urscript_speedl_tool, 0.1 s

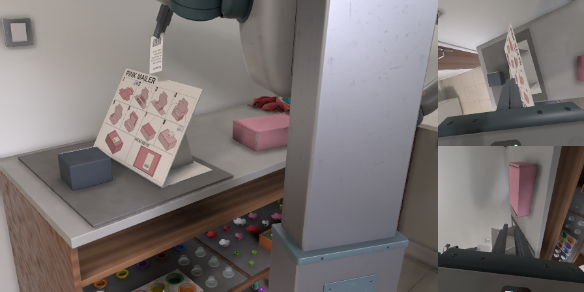R 338 382 1292, -82 22 52, 3 93 -35, 19. L -177 128 1286, -35 94 0, 79 29 54, 0. Base. Camera 1381, 1 35 94, 100 -2 0

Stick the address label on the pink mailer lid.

speedl(in_tool([0.003, 0.001, -0.002, 0.00, 0.00, 0.00]), a=5) # right
rq_move(217) # right
speedl(in_tool([0.031, 0.210, -0.087, -0.22, 0.32, 0.62]), a=5) # left
rq_move(255) # left
set_base([0.000, 0.000, 0.00])
